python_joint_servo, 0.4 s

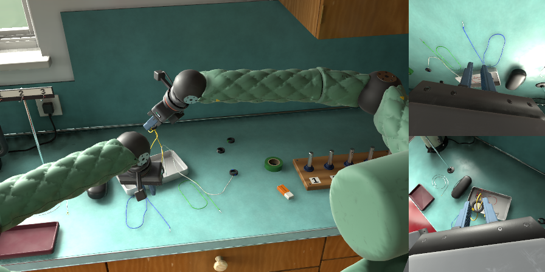R joints 100 14 -88 93 -108 60 43, 835 244 244, 49 46 -74, 68 -73 1, 28. L joints 119 65 -117 125 87 -64 40, 687 293 118, 32 -16 -93, 36 93 -3, 19. Torso joints 631. Camera -200 372 889, 80 -22 -56, -28 -96 -2
right.servo_j([1.753, 0.247, -1.543, 1.628, -1.879, 1.052, 0.749])
right.gripper.move(0.028)
left.servo_j([2.071, 1.127, -2.050, 2.184, 1.511, -1.126, 0.692])
left.gripper.move(0.019)
torso.move(0.631)

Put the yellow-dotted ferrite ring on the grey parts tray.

right.gripper.move(0.000)
left.servo_j([1.989, 1.129, -2.009, 2.206, 1.189, -0.917, 0.966])
left.gripper.move(0.023)
